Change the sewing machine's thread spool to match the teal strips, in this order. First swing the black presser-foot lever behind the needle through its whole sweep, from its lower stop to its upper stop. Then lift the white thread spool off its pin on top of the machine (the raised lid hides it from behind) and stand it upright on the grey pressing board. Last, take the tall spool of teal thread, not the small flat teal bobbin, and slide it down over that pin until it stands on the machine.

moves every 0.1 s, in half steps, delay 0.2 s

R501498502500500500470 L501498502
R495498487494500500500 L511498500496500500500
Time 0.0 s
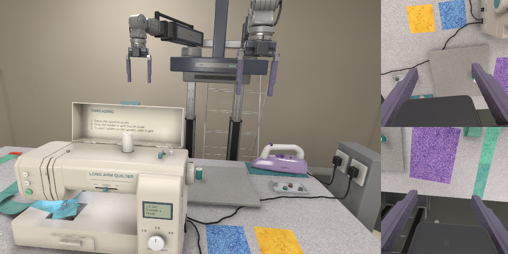C515 R445515500500600500400500508080e458452521 L549515409500600500400500508080e555452434

R485498465487500501500 L527498497489498500500
R474494437477500503500 L546496496478498500500
R463490413468500502500 L560492492472496501500
R456484401464500502500 L570488490468496501500
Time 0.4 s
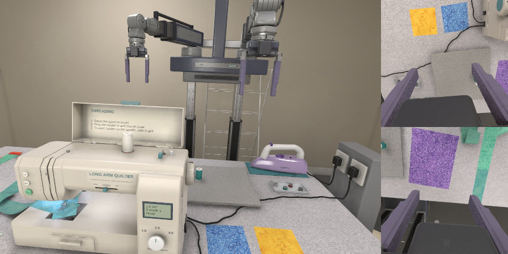C515 R442515493499600491400500508065e455452520 L554515408500600493400501507080e559452438

R455480398462500503500 L574484490466496501500
R455474399463500505500 L570478492466496501500
R456468401463500505500 L570474492466496501500
R456464401462502503500 L571470489468496501500
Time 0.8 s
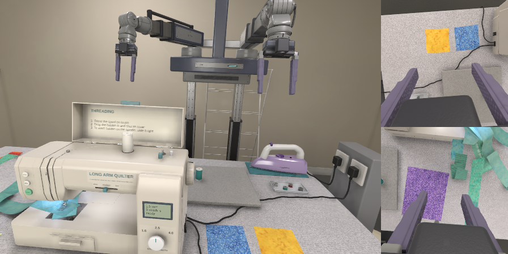C515 R431510469497593464400500508050e448452514 L570511406500594467400501503080e572452450

R457460403462502503500 L570468492468496501500
R460460411465500504500 L566466492468496501500
R467462423471500504500 L556468494472496501500
R474466439477500501500 L546472496478498500500
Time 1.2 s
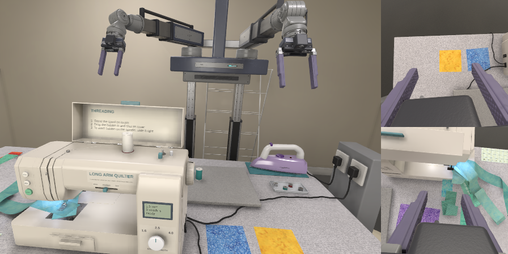C515 R424504452495583444400500509050e441452508 L583506404500586449400501501080e584452461

R482472458483500501500 L535478496485498500500
R488482477489500500500 L522484500489498500500
R496490491 L509492501
R499496498498500501500 L503496501498500501500
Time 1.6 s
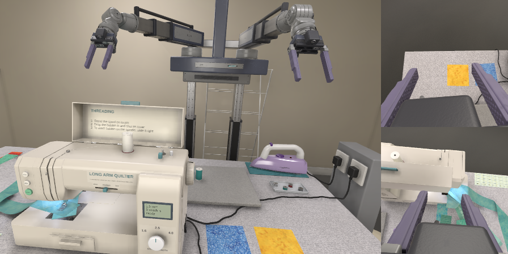C515 R419499442495575434400500509050e437452504 L590502403501579439400500499080e590452467

hold
hold
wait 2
R502498504
hold
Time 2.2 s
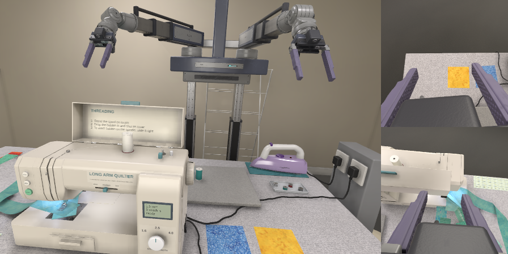C515 R419499441494575434400500509050e437452504 L590501403500579438400500499080e590452467

hold
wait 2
R503500501 L503502501
R503508501e501510502 L503508501e500510500
R500516500e500518500 L501516502e500518500
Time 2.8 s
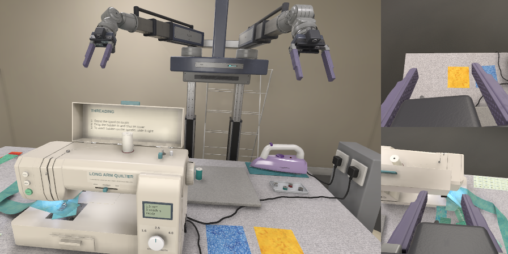C515 R419499442494574434400500509050e437452504 L590502403500579438400500499080e590452467

R500522500e500526500 L501524502e500526500
R501528502e501532502 L501530502e500532500
R501534502e501538502 L500536500e500538500
R501540502e500542500 L500542500e499542498
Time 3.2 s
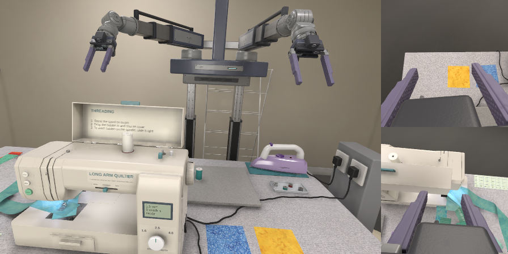C515 R419505442494574433400500509050e437457504 L590507403500579439400500499080e590457467

R500548500e498544496 L501548502e501544497
R500554500e500546494 L501554502e500546496
R503556501e500546494 L503556501e501546493
R503552501e501546497 L502554499e500546496
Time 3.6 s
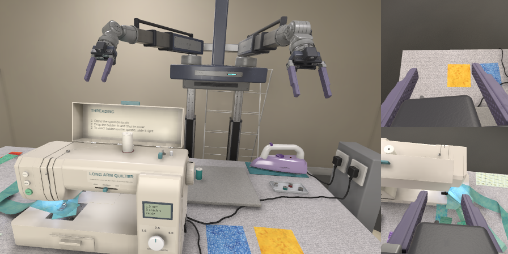C515 R419514442494575434400500509050e437466503 L590516403500579439400500499080e590466467

R501550502e499546498 L501552502e501546497
R501552502e499546498 L501552502e499546498
R501550502e500546500 L501550502e500546500
R501550502e500546500 L501552502e500546500
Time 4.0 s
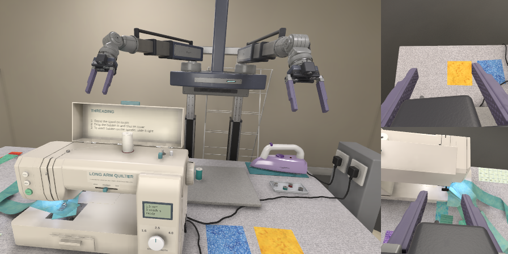C515 R419524442494576435400500509050e437476503 L590526403500580440400500499080e590476466

R500552500e499546498 L501554502e499546498
R500552500e499546498 L500554500e500546496
R501552502e499546498 L500554500e501546497
R501548502e501546502 L501550502e500546500
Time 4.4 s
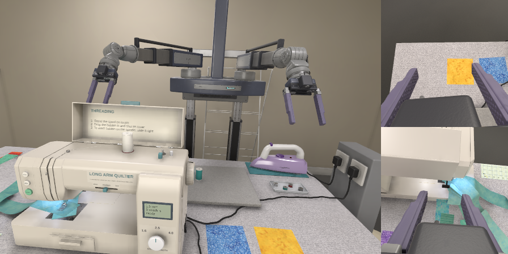C515 R419535442494576435400500509050e437486503 L590538403500580440400500499080e590486466

R501548502e500546500 L501550502e500546500
R501550502e499546498 L501550502e500546500
R501552502e499546498 L500552500e501546497
R500554500e499546498 L500554500e501546497
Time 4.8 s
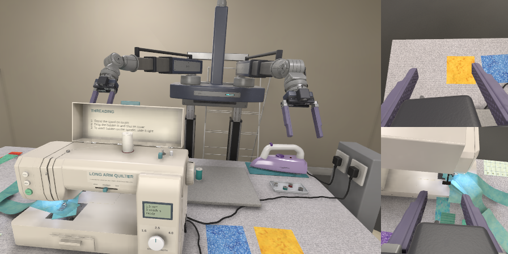C515 R419544442494575435400500509050e437496503 L590546403500580440400500499080e590496466

R500552500e501546497 L500554500e500546496
R502550499e500546500 L501550502e500546500
R503548501e501546502 L501550502e500546500
R501550502e500546500 L503552501e502546499
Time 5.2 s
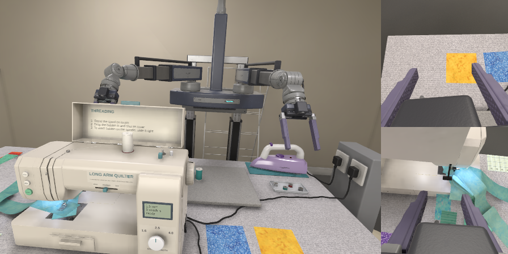C515 R419554442494576435400500509050e437506503 L590556403500580440400500499080e590506466

R501550502e500546500 L503552501e501546497
R501550502e499546498 L501552502e500546500
R501550502e500546500 L501550502e500546500
R500552500e499546498 L500552500e499546498
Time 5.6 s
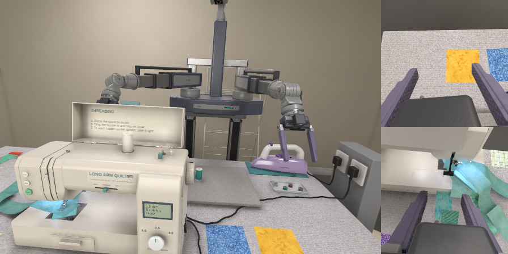C515 R419564442494576435400500509050e437516503 L590567403500580440400500499080e590516466

R500550500e499546498 L500550500e501546497
R500550500e500546500 L500552500e499546498
R501550502e500546500 L501552502e500546500
R501550502e500546500 L501552502e500546500
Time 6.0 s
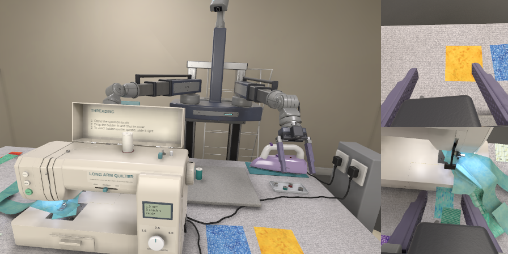C515 R419574442494576435400500509050e437526503 L590576403500580440400500499080e590526466

R501550502e500546500 L501552502e500546500
R500550500e500546500 L500550500e500546500
R500550500e500546500 L500550500e499546498
R501550502e500546500 L500550500e501546497
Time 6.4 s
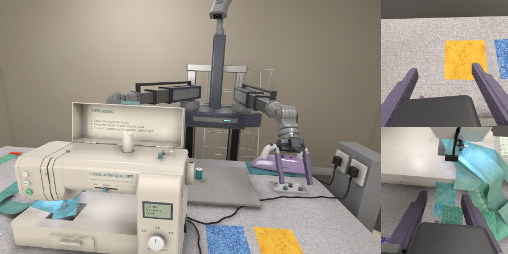C515 R419585442494576435400500509050e437536503 L590588403500580440400500499080e590536466

R503548501e501546502 L503548501e500546500
R501542502e502546504 L503544501e502546504
R500534500e500542506 L501536502e500542506
R500526500e502532504 L500526500e499532503
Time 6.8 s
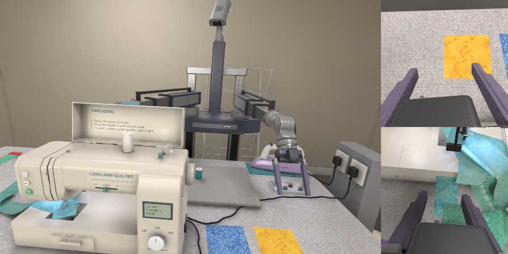C515 R419594442494575434400500509050e437546504 L590597403500579439400500499080e590546467

R500518500e500520500 L500518500e500520500
R501510502e501512502 L500510500e500512500
L501504502
hold
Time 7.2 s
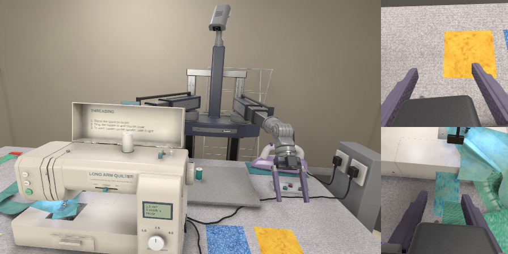C515 R419598442494574433400500509050e437551504 L590601403500579438400500499080e590551467

hold
hold
R497498482
R492500460
R486502436502500499500
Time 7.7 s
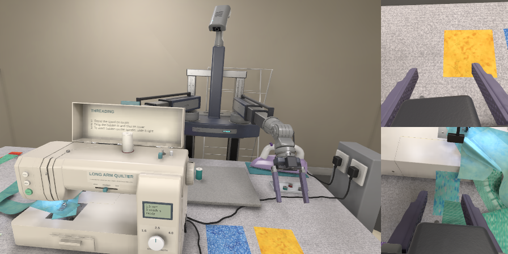C515 R419598439494574434400500509050e437551503 L590601403500579439400500499080e590551467

R483502423
R481502415504498500500
R482502416
R488504425504500500500
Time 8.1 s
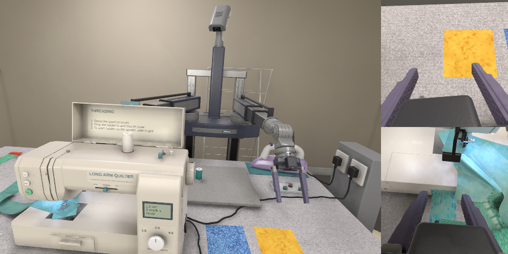C515 R415599426495576435400500508050e432552488 L590601403500579438400500499080e590552467

R493506438506500500500
R496506454506500500500
R498502468504500500500
R500500485
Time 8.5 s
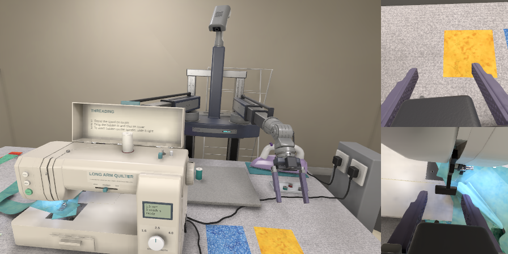C515 R413601412495578438400500508050e429552472 L590601403500579438400500499080e590552467

hold
hold
R501496502500500500479
hold
hold
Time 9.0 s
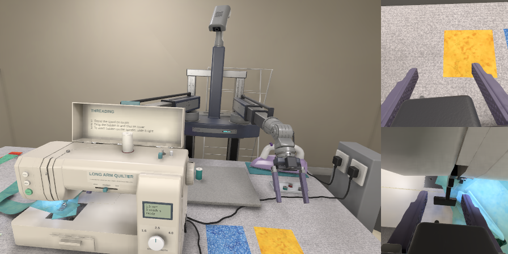C515 R413601410495579439400500508050e429552470 L590601403500579438400500499080e590552467

hold
hold
hold
hold
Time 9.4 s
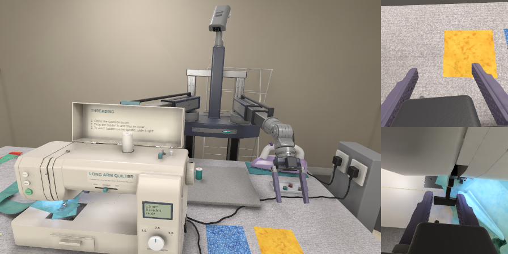C515 R413601410495579439400500508033e429552470 L590601403500579438400500499080e590552467

R502494506497500499500
R503490512496500500500
R504482520489500500500
R504476524487500501500
R504472524486500502500
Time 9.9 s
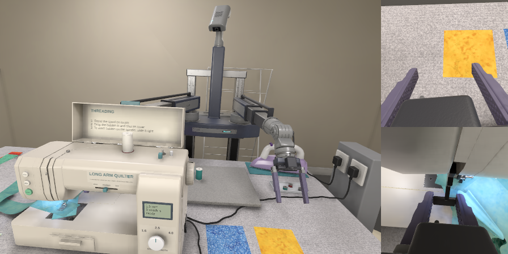C515 R413601411495578437400500508033e429552473 L590601403500579438400500499080e590552467

R503472523484500503500
R502470521484500503500
R503470518484500503500
R504472514485500500500
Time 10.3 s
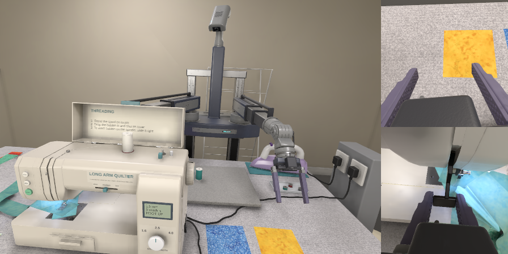C515 R413596415494570429400500508033e430552481 L590601403500579438400500499080e590552467

R502474510487500501500
R503478507489500500500
R502482506492500501500
hold
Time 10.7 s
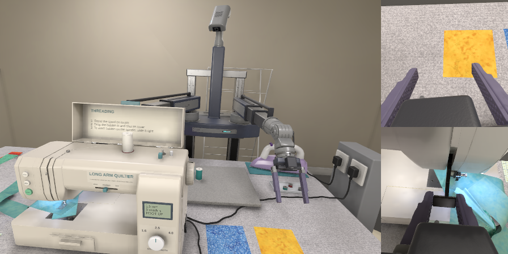C515 R413592417494564423400500508033e431552486 L590601403500579438400500499080e590552467

R502488506496500500522
hold
R502490506498500501500
hold
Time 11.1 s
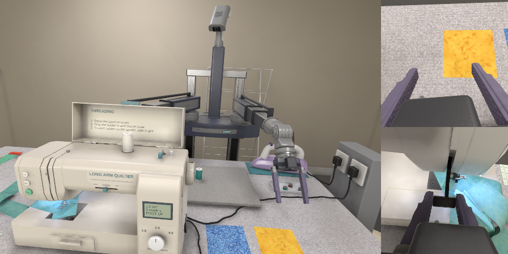C515 R413591417494562422400500508033e431552487 L590601403500579438400500499080e590552467

hold
hold
R500498504
R502498525
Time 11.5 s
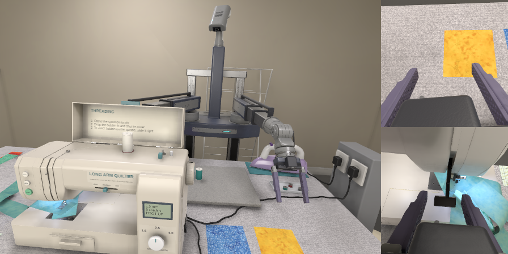C515 R414590417494561421400500508055e431552488 L590601403500579438400500499080e590552467

R507500552502500499500
R516512580508500499500
R526524593517500499500
R526526578517500499500
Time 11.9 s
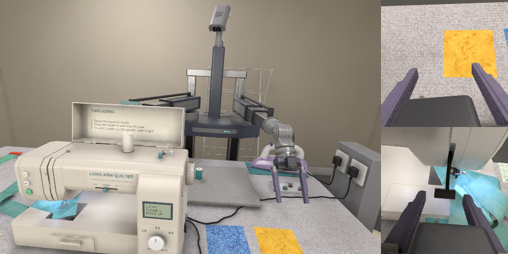C515 R414591424494562422400500508055e433552496 L590601403500579438400500499080e590552467

R519520551514500498500
R508512523
hold
hold
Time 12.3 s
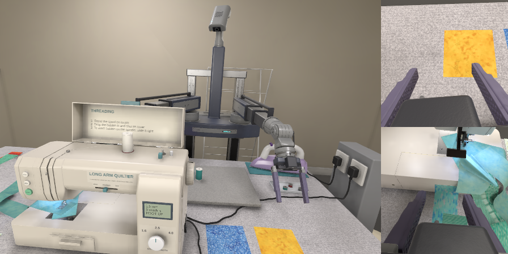C515 R419596438494570429400500508055e437552503 L590601403500579438400500499080e590552467

hold
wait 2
R501494502 L500494500
R501486502e500488500 L500486500e500488500
R501478502e500480500 L501478502e500480500
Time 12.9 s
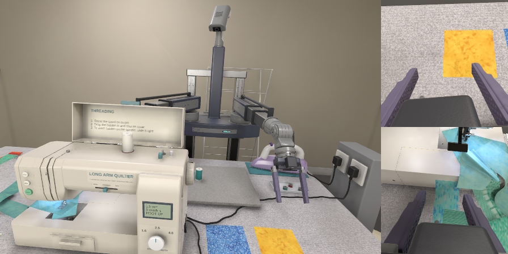C515 R419596439495571429400500508055e437551503 L590601403500579438400500499080e590551467

R500470500e500472500 L501470502e500472500
R502462499e500464500 L501462502e500464500
R503454501e500458500 L500454500e500458500
R501448502e502454504 L500448500e501454502
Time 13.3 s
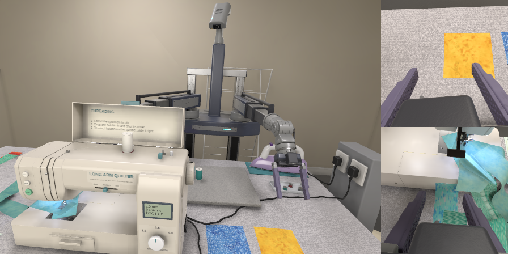C515 R419590439495571429400500508055e437546503 L590595403500579438400500499080e590546467

R501440502e500452506 L500440500e500452506
R500440500e500454504 L501440502e501454508
R501442502e502454504 L501442502e500454506
R500446500504500500500e501454502 L503444501e501454502
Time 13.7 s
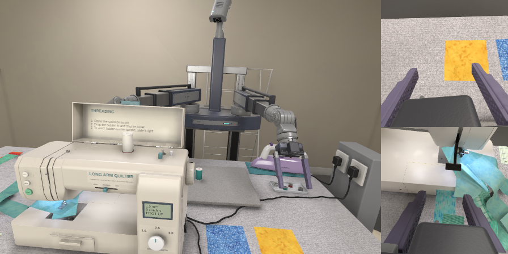C515 R419580439494569428400500508055e437536504 L590585403500578437400500499080e590536468

R500446500e500454500 L502446499e500454500
R500444500e501454502 L500442500e501454502
R501444502e501454502 L500444500e499454503
R501444502e501454502 L501444502e501454502
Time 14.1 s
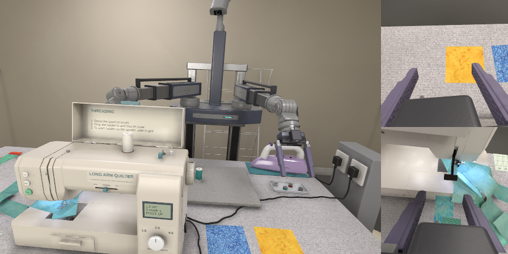C515 R419570438494569428400500508055e437526504 L590575403500578437400500499080e590526468

R503444501e501454502 L501444502e501454502
R503444501e501454502 L501444502e501454502
R501444502e501454502 L500444500e501454502
R500444500e498454501 L500444500e501454502
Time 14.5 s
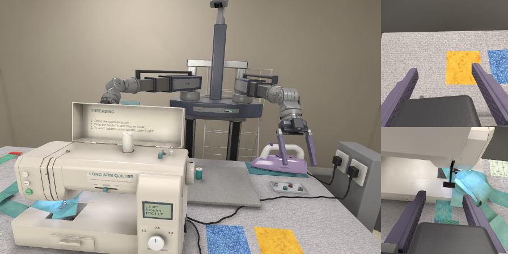C515 R419560439494569428400500508055e437516504 L590565403500578437400500499080e590516468

R500448500e499454498 L500446500e500454500
R500446500e500454500 L501446502e500454500
R501446502e500454500 L503446501e500454500
R501442502e499454503 L503442501e501454502
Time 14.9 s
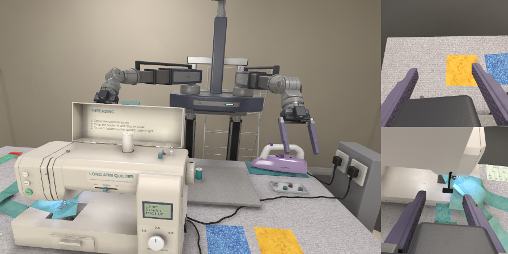C515 R419550439494570428400500508055e437506504 L590555403500578437400500499080e590506468

R501444502e501454502 L501444502e501454502
R500446500e500454500 L501446502e500454500
R500446500e500454500 L500446500e500454500
R503444501e501454502 L500444500e500454500
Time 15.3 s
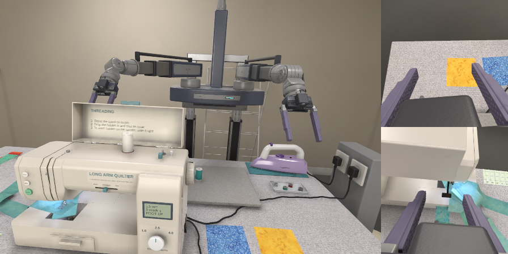C515 R419539439494569428400500508055e437496504 L590544403500578437400500499080e590496468

R503444501e501454502 L500444500e500454500
R501444502e501454502 L501444502e501454502
R500446500e498454501 L501446502e500454500
R500444500e498454501 L501444502e501454502
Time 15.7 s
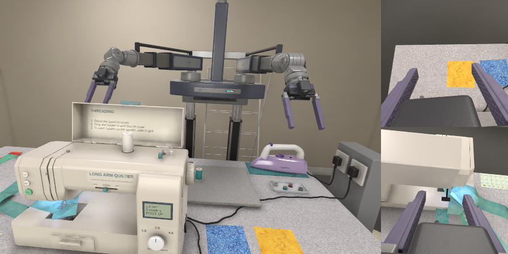C515 R419530439494569428400500508055e437486504 L590535403500578437400500499080e590486468

R500446500e500454500 L502446499e500454500
R501450502e499454498 L502450499e501454497
R501458502e500454494 L501458502e501454493
R503468501e500466496 L501468502e500466496
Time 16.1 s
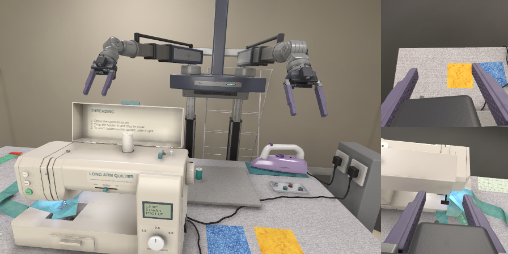C515 R419520439494570429400500508055e437476504 L590525403500578437400500499080e590476468

R503478501e499480498 L501480502e499480498
R501488502e500492500 L500490500e500492500
R500494500
hold
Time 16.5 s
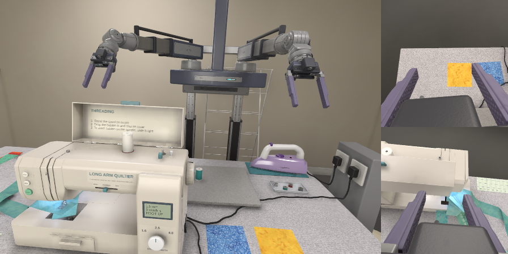C515 R419515439494571430400500508055e437471503 L590520403500579439400500499080e590471467

hold
hold
R517498484
R536498463500502500500
R558498441500506500500
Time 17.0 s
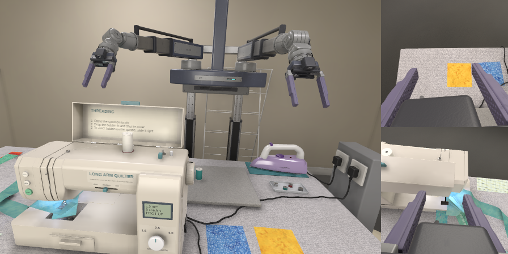C515 R419515438494571430400500508055e438471502 L590520403500579439400500499080e590471467

R571498427500508500500
R577498420500508500500 L503498501
R577498420500508500500
R577498420500506500500 L501498502
